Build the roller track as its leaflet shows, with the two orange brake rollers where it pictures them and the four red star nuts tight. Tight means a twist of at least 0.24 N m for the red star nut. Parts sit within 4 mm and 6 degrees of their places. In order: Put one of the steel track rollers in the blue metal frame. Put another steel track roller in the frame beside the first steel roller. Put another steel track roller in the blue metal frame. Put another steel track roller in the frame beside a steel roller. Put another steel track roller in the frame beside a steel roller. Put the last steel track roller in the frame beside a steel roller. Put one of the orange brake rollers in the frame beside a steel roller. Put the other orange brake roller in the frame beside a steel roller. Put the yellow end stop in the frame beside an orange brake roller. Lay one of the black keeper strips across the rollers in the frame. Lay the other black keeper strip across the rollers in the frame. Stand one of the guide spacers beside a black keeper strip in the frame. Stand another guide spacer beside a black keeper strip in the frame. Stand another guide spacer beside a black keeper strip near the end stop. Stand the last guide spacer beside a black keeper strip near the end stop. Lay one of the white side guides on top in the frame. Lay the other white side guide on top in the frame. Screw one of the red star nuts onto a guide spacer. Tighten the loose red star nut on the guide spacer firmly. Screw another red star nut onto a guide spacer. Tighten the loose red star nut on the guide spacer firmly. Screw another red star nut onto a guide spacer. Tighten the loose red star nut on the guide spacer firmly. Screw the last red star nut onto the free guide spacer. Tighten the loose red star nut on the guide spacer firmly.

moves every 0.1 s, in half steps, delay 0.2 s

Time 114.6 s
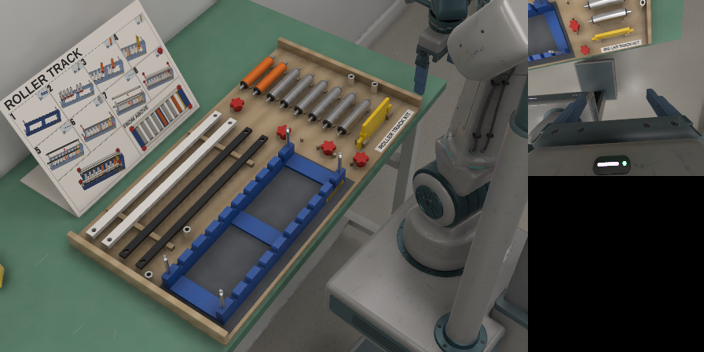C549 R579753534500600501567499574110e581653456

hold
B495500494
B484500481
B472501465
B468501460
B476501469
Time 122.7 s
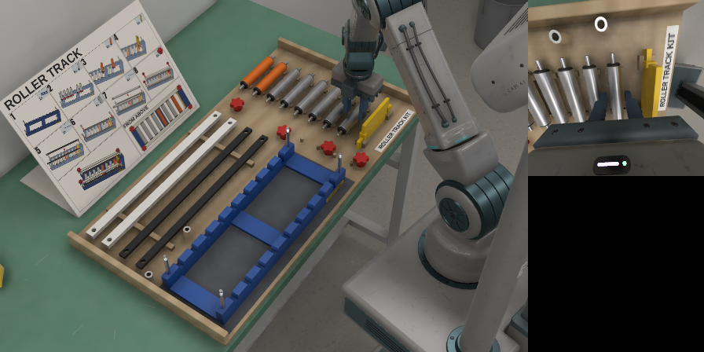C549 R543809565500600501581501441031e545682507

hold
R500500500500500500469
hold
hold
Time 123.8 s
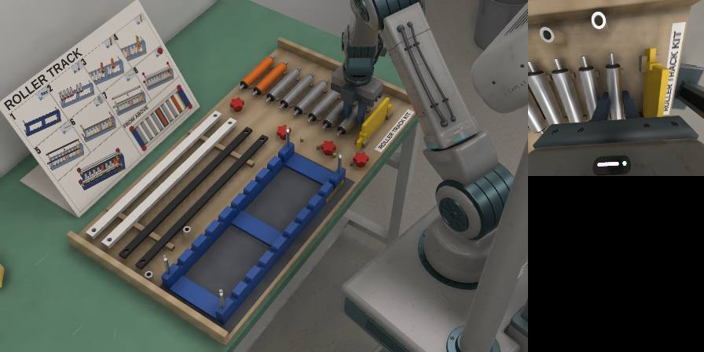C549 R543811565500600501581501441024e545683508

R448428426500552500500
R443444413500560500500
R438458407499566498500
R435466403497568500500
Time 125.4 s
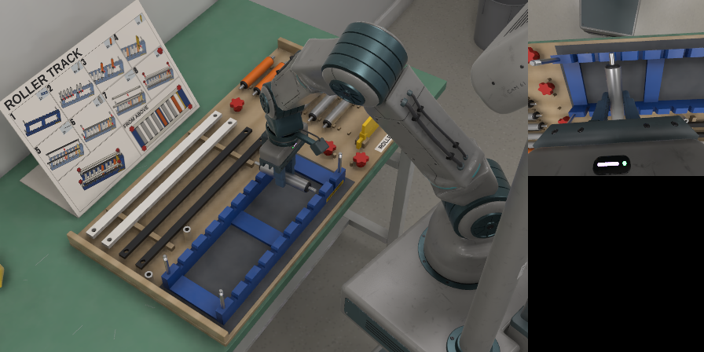C549 R499794502500600501443500418024e528671449

hold
hold
hold
hold
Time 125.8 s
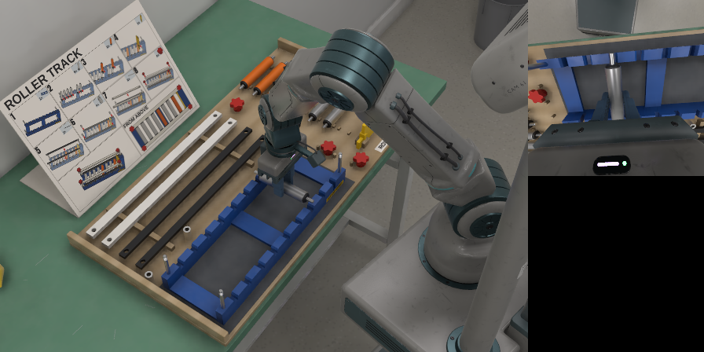C549 R499799501500600501441501419024e525673449

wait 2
R498514501
R496530501498500501500
R496538501
R498532501
R502518499
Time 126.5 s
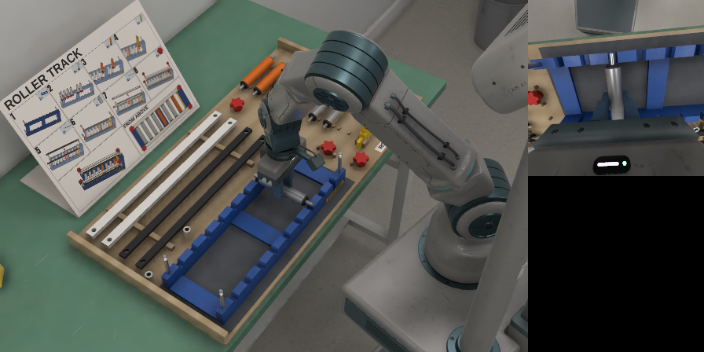C549 R499803501500600500442500419024e523675451

hold
hold
R500500500
hold
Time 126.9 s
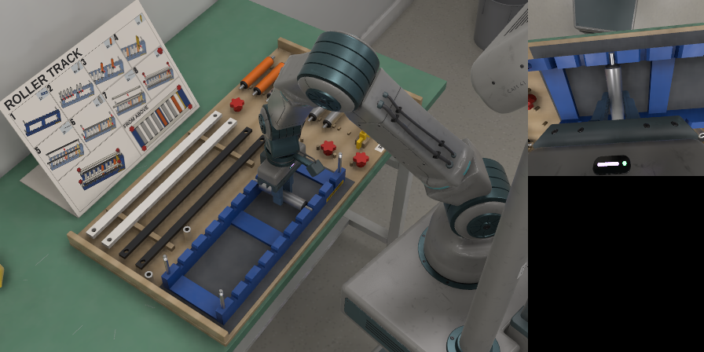C549 R499806501499600500441500419024e520677453

R500500500500500500515
R502500499500500500507
hold
R500500500
R501484502
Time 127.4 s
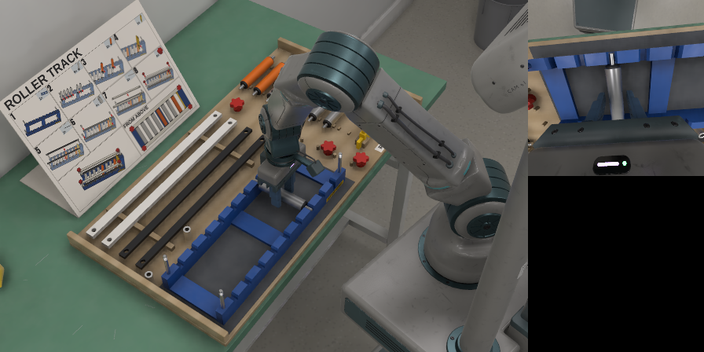C549 R499806501499600500441500419031e520677453

R501456502
R509436518500488500500
R524438547500470500500
R537456577500452500500
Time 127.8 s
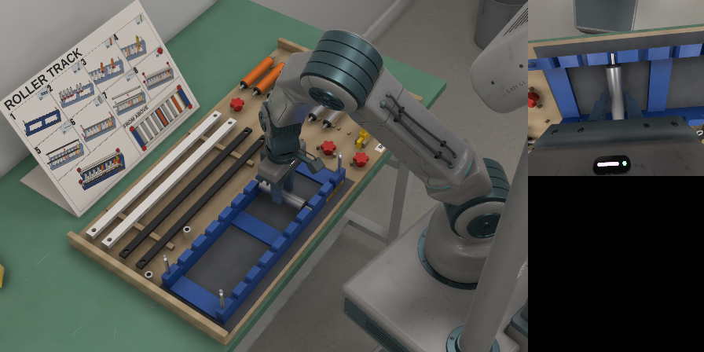C549 R499802501499600500442500419031e522675451

R545478594500442500500
R549496596500438500500
R549504599500436500500
R550504598502436499500
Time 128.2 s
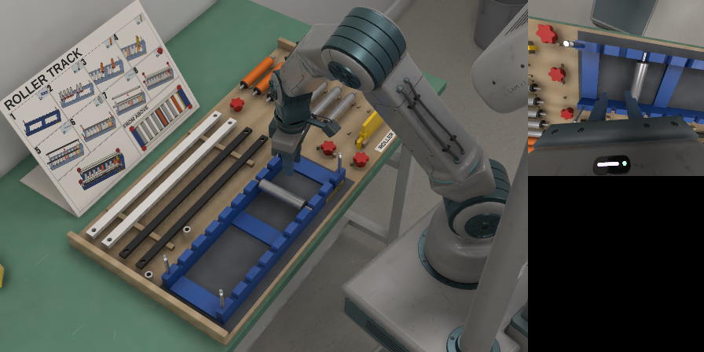C549 R505793514499600500467500406031e529670459

R549504599502436499500
R549504596500436500500
R549506599500436500500
R550504600500436500500
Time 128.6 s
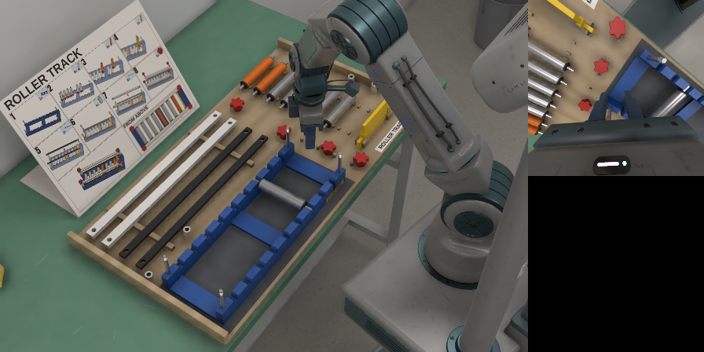C549 R515794533500600501510501401031e532672475

R549504599500436500500
R549506596500438500500
R548508594501440502500
R541514579501448502500
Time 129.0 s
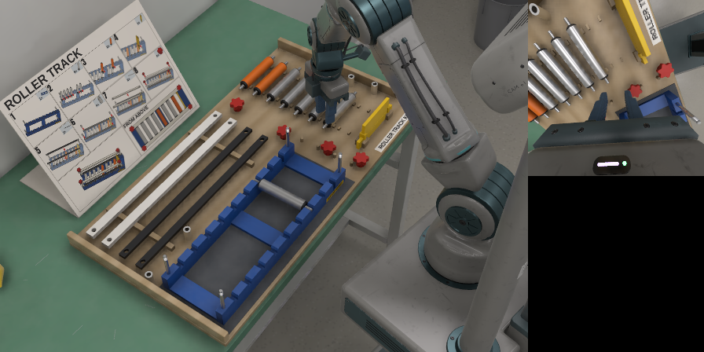C549 R525795553500600500552500415031e537675491

R530524558501462502500
R516524531500478500500
hold
R500502503
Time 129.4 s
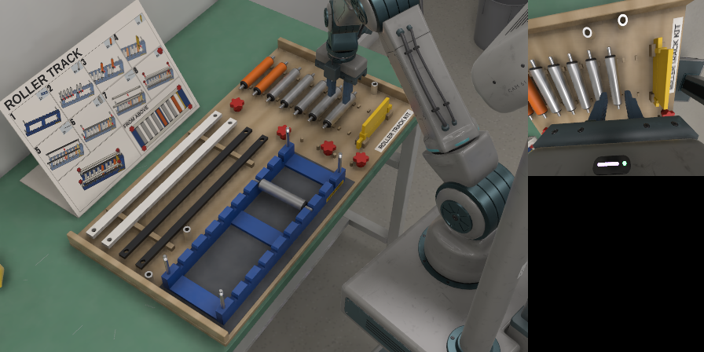C549 R534798569500600500579501438031e543681504

hold
hold
hold
hold
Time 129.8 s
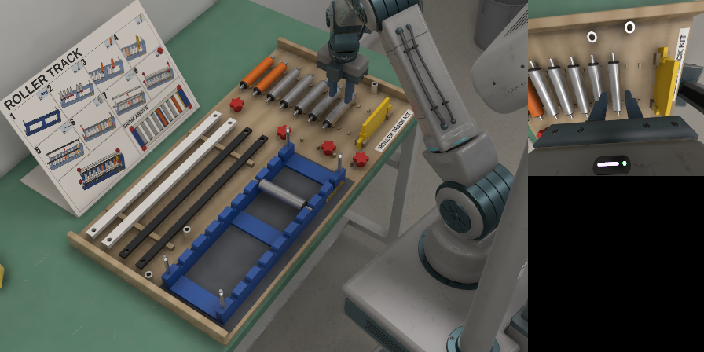C549 R535799571500600500581500441031e543682506

hold
R500526500
R500552500
R500564500500502500500
R500552500
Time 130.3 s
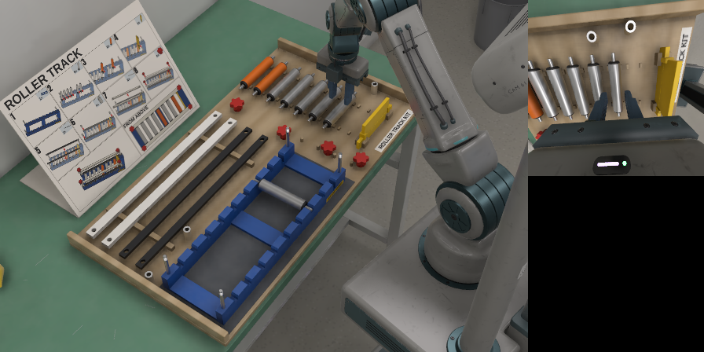C549 R535802571500600501581501441031e543683506

R500530497
hold
hold
R500498500500500500469
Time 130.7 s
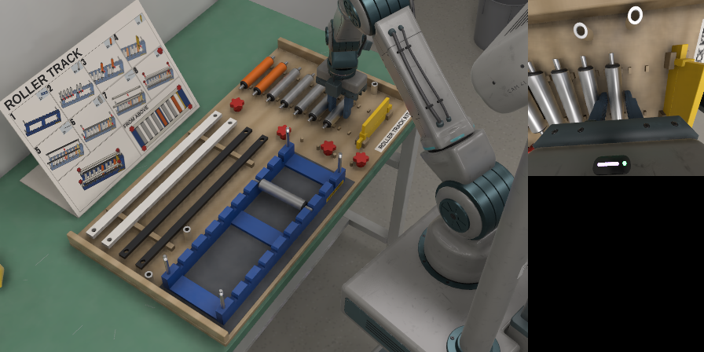C549 R534811571500600501580501441031e541688511

hold
hold
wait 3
R498466497500502500500
R494432489500506500500
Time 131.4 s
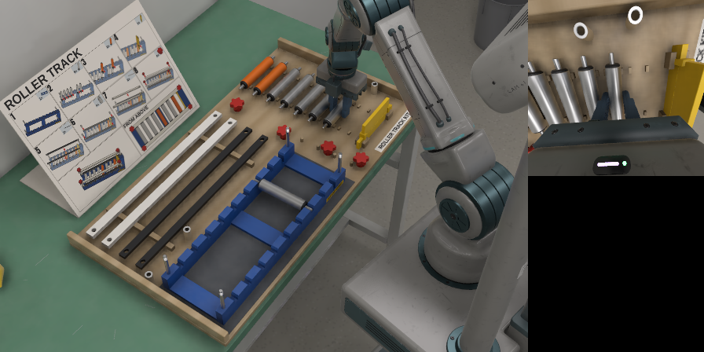C549 R534811571500600501580501441024e541688511

R484404469500518500500
R473404445500530500500
R460416425500542500500
R453434410500550500500
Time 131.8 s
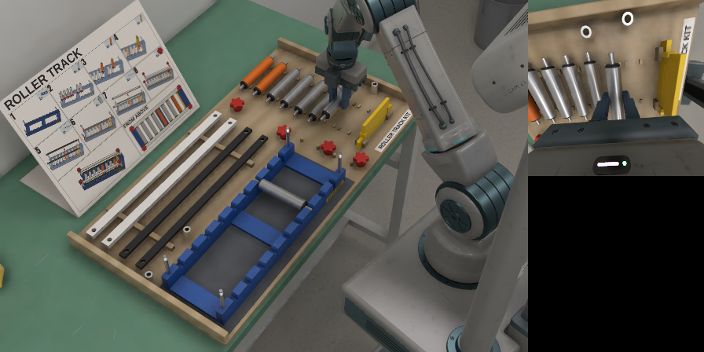C549 R533800568500600501577501436024e542682504

R450452402499556498500
R446464398499558498500
R444474394499560498500
R444482392500560500500
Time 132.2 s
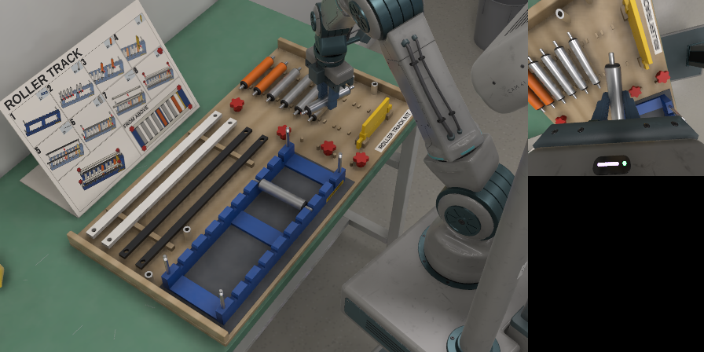C549 R524786551499600501552501415024e540671485

R444488392500562500500
R444490392498562501500
R442494393498562501500
R444500394500562500500
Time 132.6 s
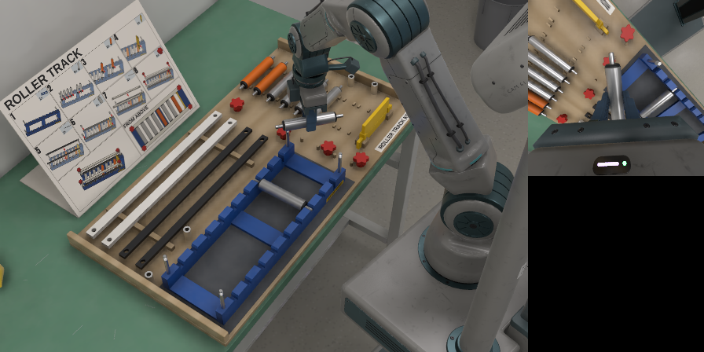C549 R513782530500600501513501401024e539666468

R445510393500562500500
R446524395500560500500
R451546407500554500500
R458566423497544500500
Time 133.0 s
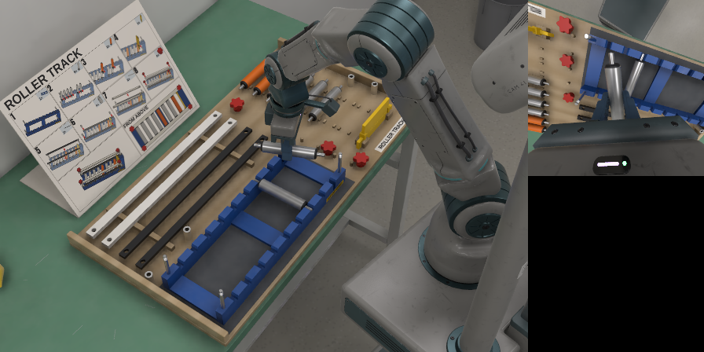C549 R501782509500600501471501404024e538665454

R473570452498530501500
R487558477
R498534494500504500500
R502512499
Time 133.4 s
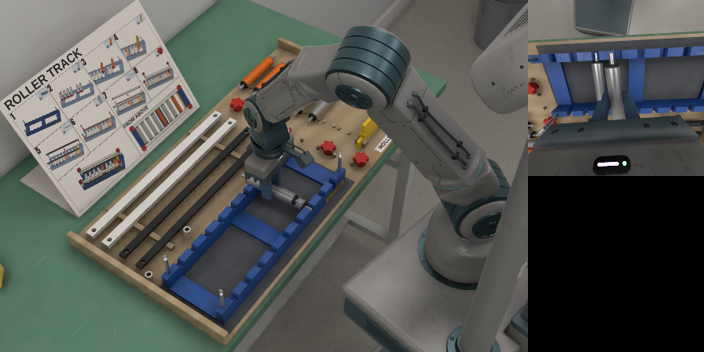C549 R492794493500600500443500418024e529670446

hold
hold
hold
hold
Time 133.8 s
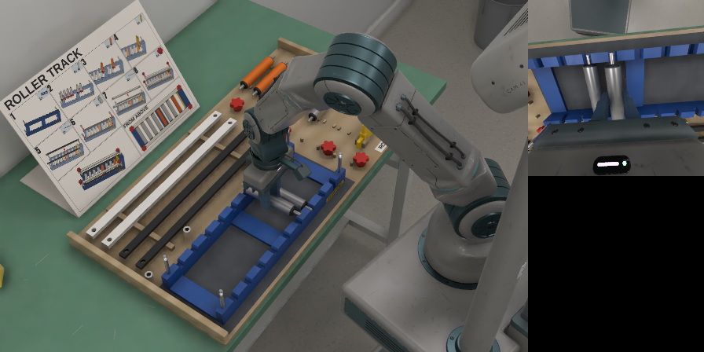C549 R492798492500600500441500419024e526672446

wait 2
R500516500
R500532500
R500540500
R500532500
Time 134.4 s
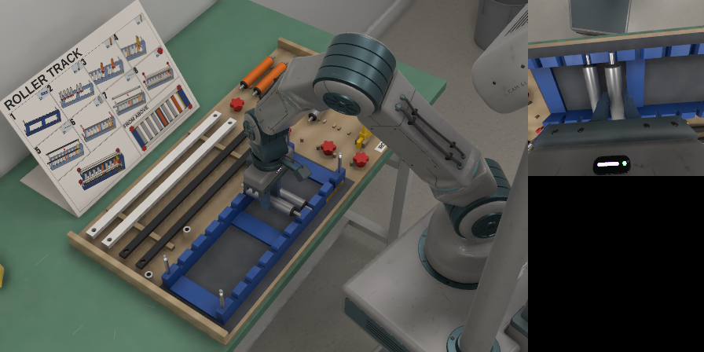C549 R492800492500600500442500419024e525673447

R500520500
hold
hold
hold
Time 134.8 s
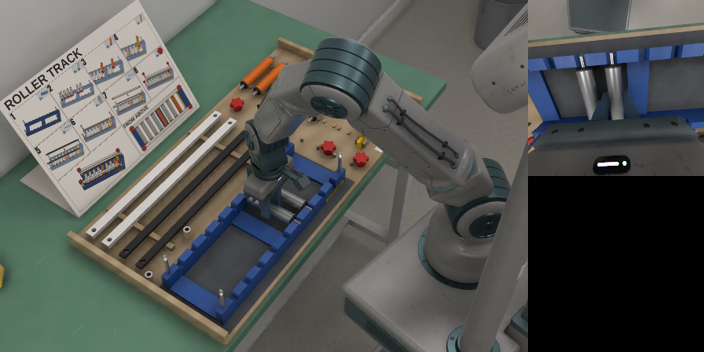C549 R492806492500600500441500419024e521676449

R500500500500500500515
R500500500500500500507
hold
hold
R501482502
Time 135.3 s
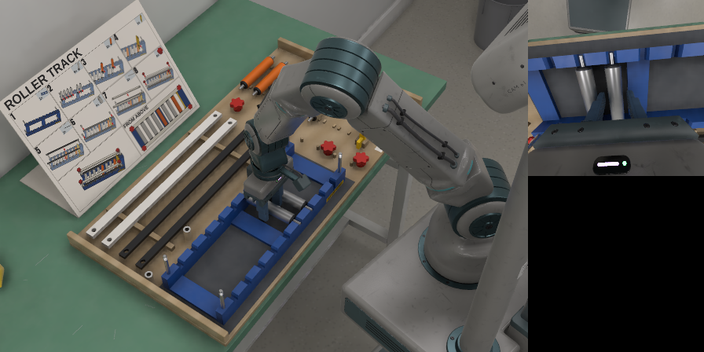C549 R492806492500600500441500419032e521676449

R504450505500498500500
R508420517500490500500
R515406536500480500500
R522412561500468500500
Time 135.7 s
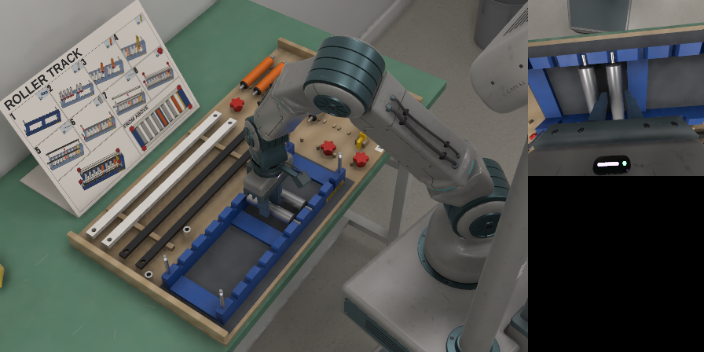C549 R492802493500600500442500419031e523674448

R531428582500458500500
R540454598500448500500
R542478607500444500500
R543496611500442500500
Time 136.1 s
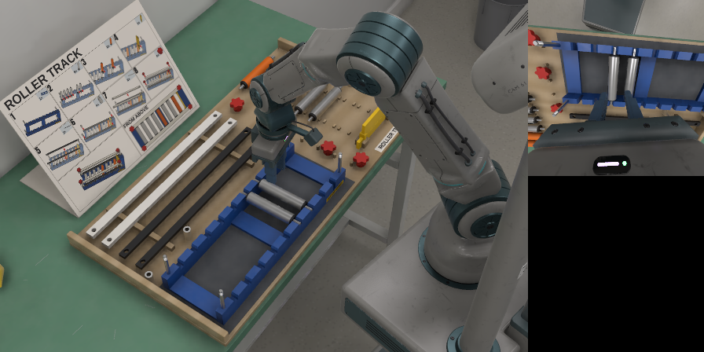C549 R496785503499600501459500409031e535666451

R543508611500442500500
R545518610500442500500
R543524608502442499500
R541526608502442499500
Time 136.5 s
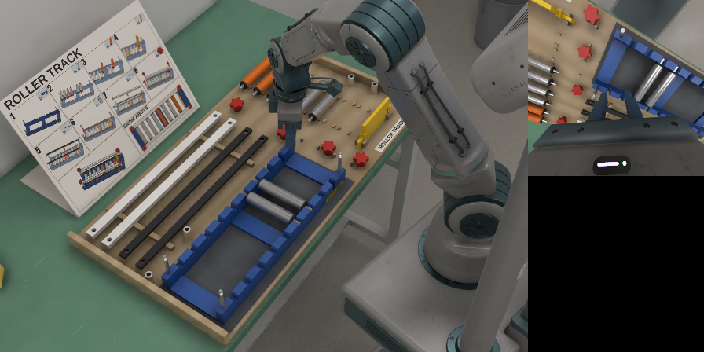C549 R505782525499600500497500400031e536667465

R541528608500442500500
R543528608500442500500
R543528608501442502500
R544528605501442502500
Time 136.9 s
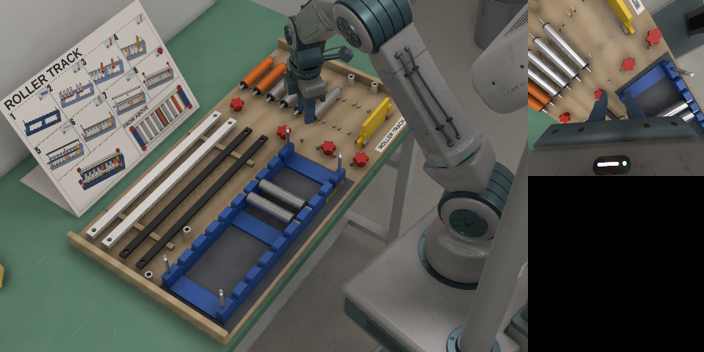C549 R513787544500600501532500405031e535673482

R542530604500444500500
R537534590500452500500
R525538564501466502500
R513532533501480502500
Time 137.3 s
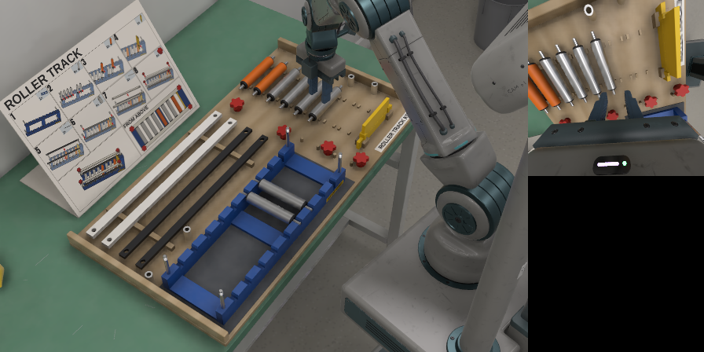C549 R522793565500600500566500425031e538681500

R504516512
hold
hold
hold
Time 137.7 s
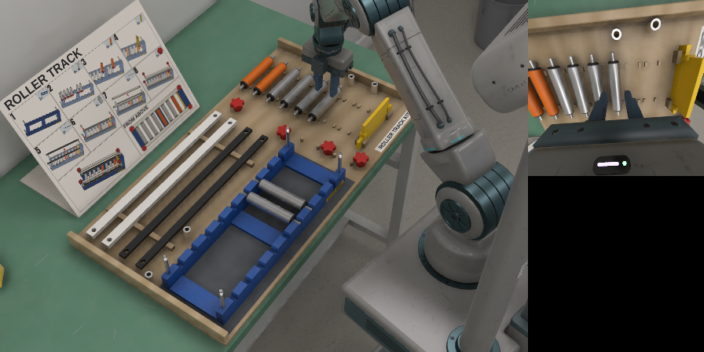C549 R527799577500600500581500441031e540686509

hold
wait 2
R500526500
R497552500
R497564500
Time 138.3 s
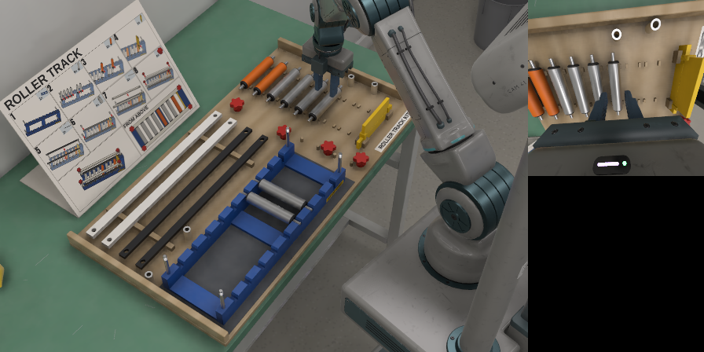C549 R526799577500600501581501441031e540686508

R498552501
R502530499
hold
R500500500
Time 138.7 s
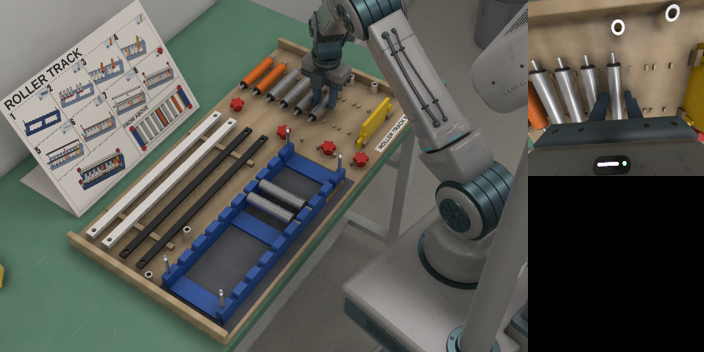C549 R526810577500600501581501441031e538692512

R500498500500500500469
hold
hold
hold
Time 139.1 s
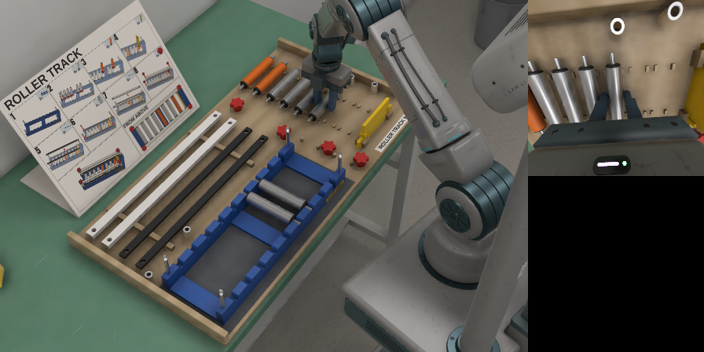C549 R526811577500600501581501441024e538693513

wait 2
R499466496
R496432488500496500500
R485406468502486499500
R476406446500476500500
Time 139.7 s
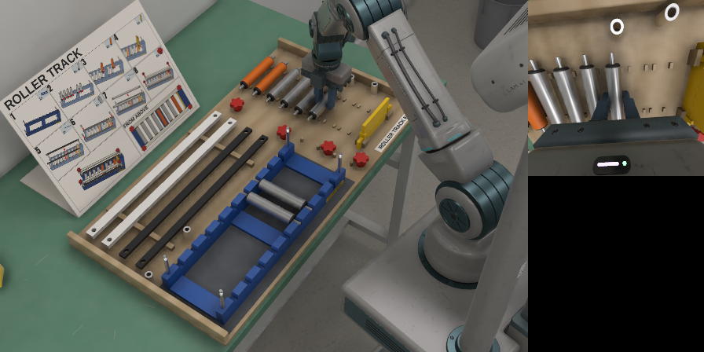C549 R526807576500600501581501441024e538692512

R466418423500466500500
R460434409499460498500
R454454399499456498500
R452466396499454498500
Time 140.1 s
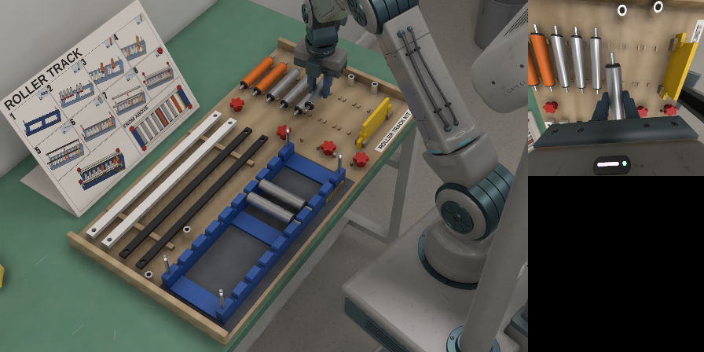C549 R521790564499600501590501457024e541679500

R453476390500452500500
R453482390500452500500
R450488390498452501500
R450490390497452500500
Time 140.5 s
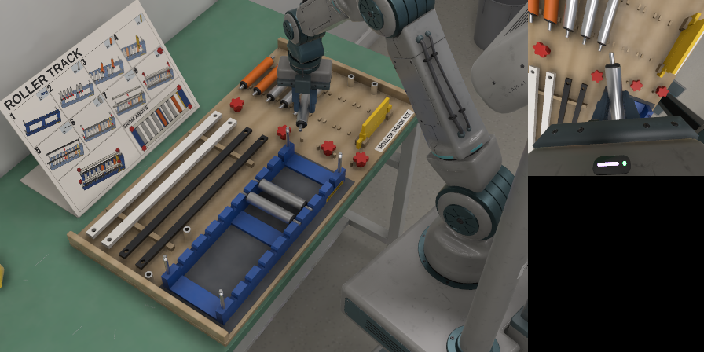C549 R511784543500600502599500488024e544669486

R450492390500450500500
R451492388500450500500
R451492388500452500500
R451494391499452498500
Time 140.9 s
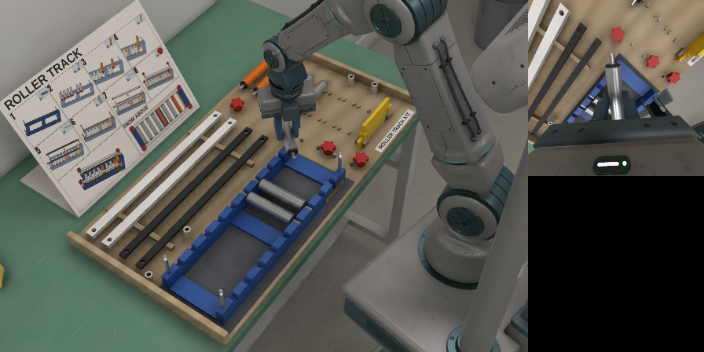C549 R501782521499600501598500522024e546664475

R451498391499452498500
R450502390498452501500
R451510391498452501500
R454524394498454501500
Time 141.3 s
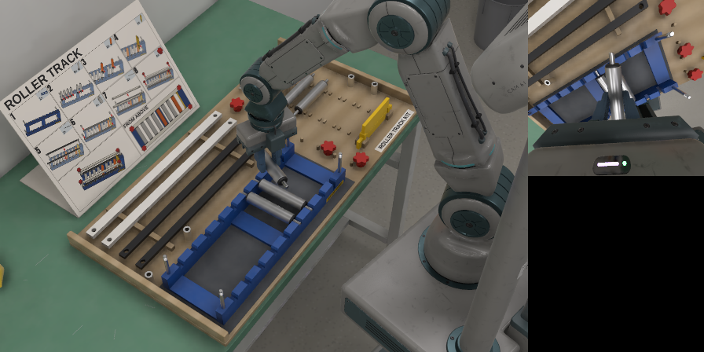C549 R491781499500600501585499553024e546662468

R458548406500458500500
R466566420500464500500e441528483
R478570449500478500500
R490558475500490500500
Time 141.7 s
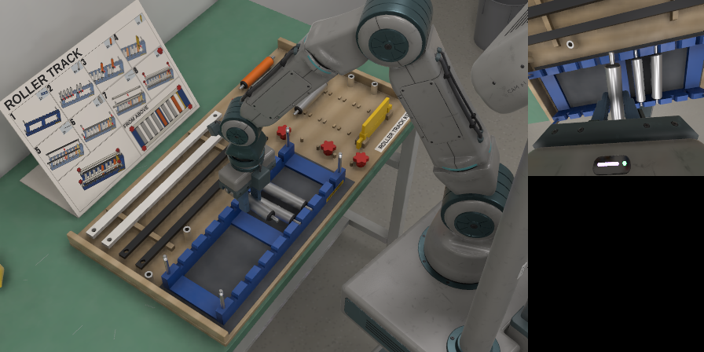C549 R481788479500600501565500576024e540664463

R498534494
hold
hold
R501498502
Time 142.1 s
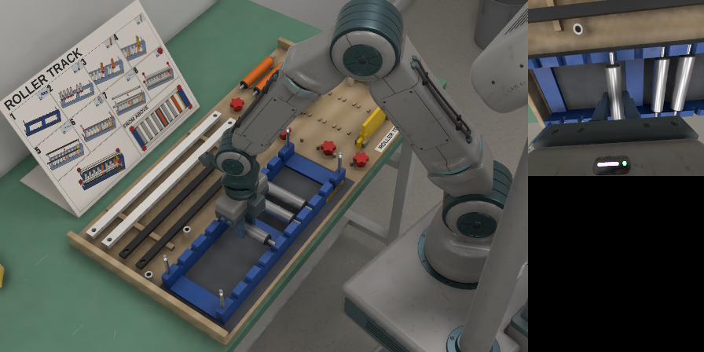C549 R479798474500600501559500581024e531669462

hold
hold
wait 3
R500516500
R500532500
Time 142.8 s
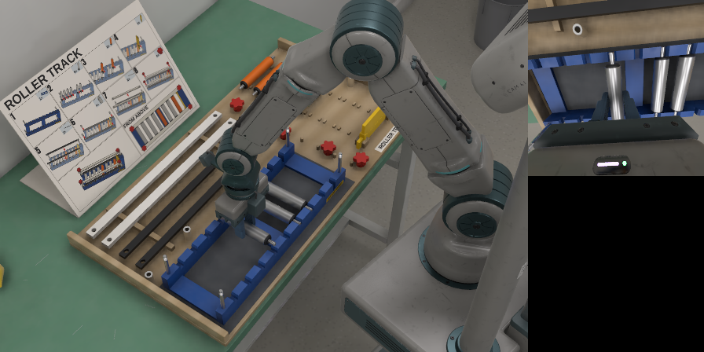C549 R479798474500600501559500581024e531669462

R500540500
R500534500
R502518499
hold
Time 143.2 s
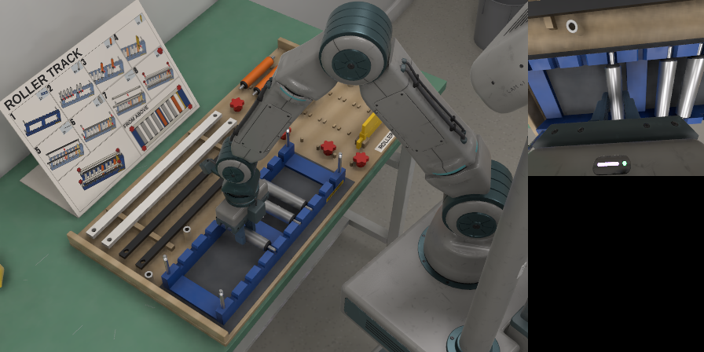C549 R479803474500600501559500581024e527672463

R500500500
hold
hold
R500500500498500501514
R500500500498500501507
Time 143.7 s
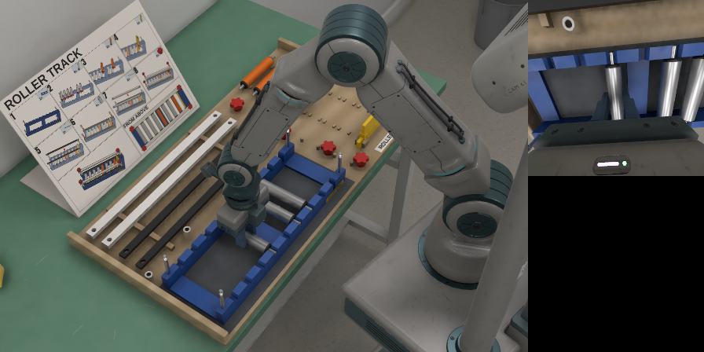C549 R479806474500600501559500581024e525673463

hold
hold
R500482500
R501448502500498500500
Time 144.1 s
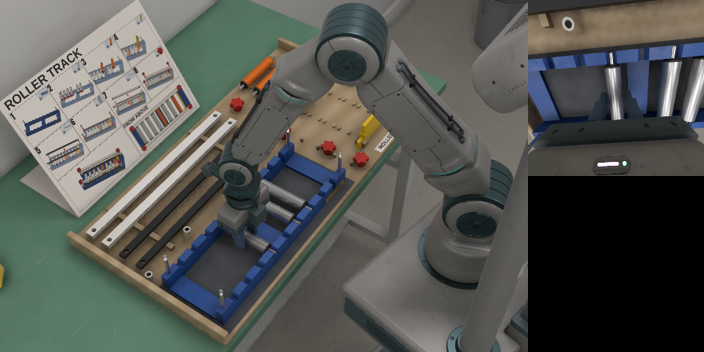C549 R479806474499600500559500581031e526673464

R508422519500492500500
R517414548500480500500
R526428579502468499500
R534450600502460499500
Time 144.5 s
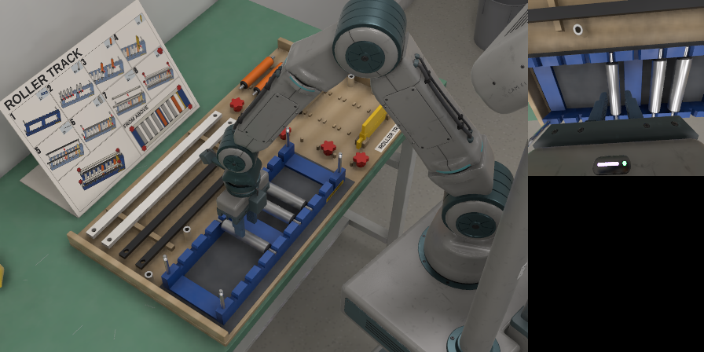C549 R480795476499600500556500583031e532669463

R539472609500456500500
R541486615500452500500
R539492616500452500500
R539494616500452500500
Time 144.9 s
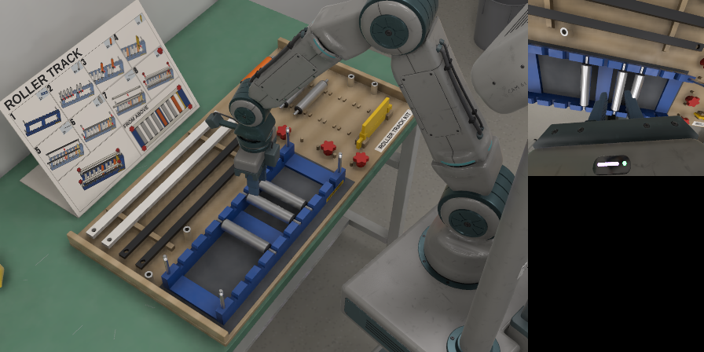C549 R487786496499600501531500595031e543664470

R538494615500452500500
R539492616502452499500
R541492615502452499500
R541494615500452500500
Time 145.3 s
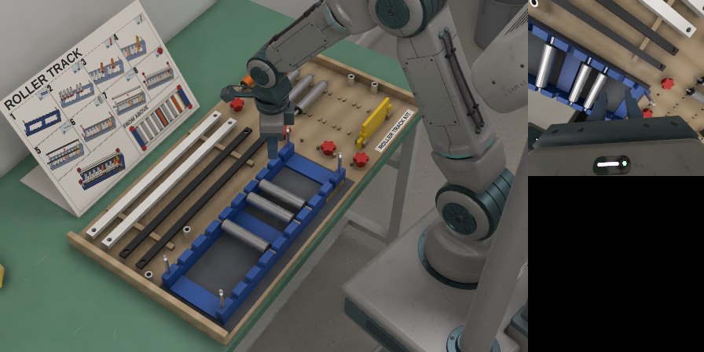C549 R495785519499600500498500600031e548665481

R541494615500452500500
R539494616500452500500
R538494615503452500500
R538498615501452502500
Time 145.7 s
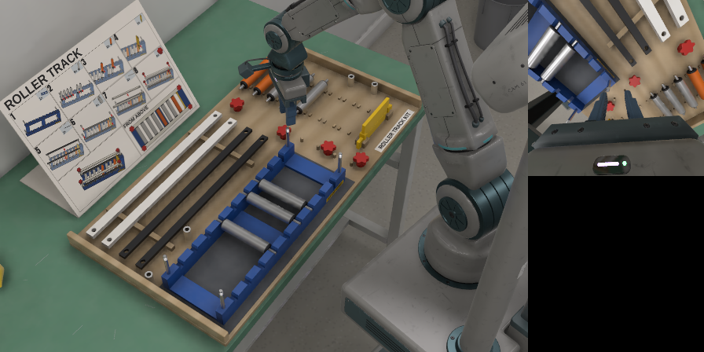C549 R504783542500600500466500594031e552669493

R541506615500452500500
R540518613500452500500
R536538606502456499500
R531558592503462500500
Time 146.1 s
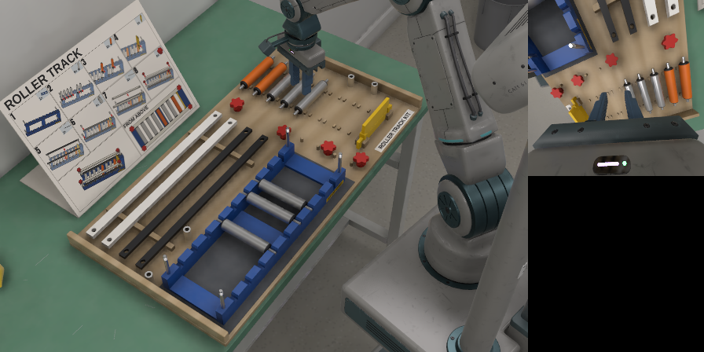C549 R512783565500600500437500577031e557675506

R524570567501472502500
R514568537501484502500
R504548515
R498524501502498499500
